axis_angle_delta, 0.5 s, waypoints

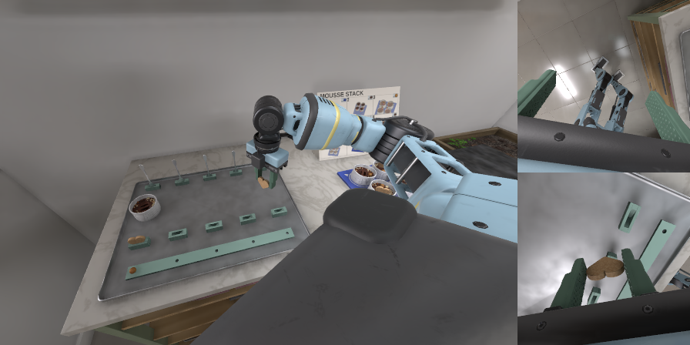R 444 -324 147, 1 0 -100, -99 -15 -1, 44. L 303 332 335, -1 0 -100, 49 -87 -1, 110. Base. Head -39 42. Camera 149 -53 538, 57 -47 -67, -64 -77 0

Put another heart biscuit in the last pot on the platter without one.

right position: -5.6 -16.4 1.0; rotation: 0.00 0.00 -1.00 31.3; gripper: 4.2
left position: 0.0 0.0 0.0
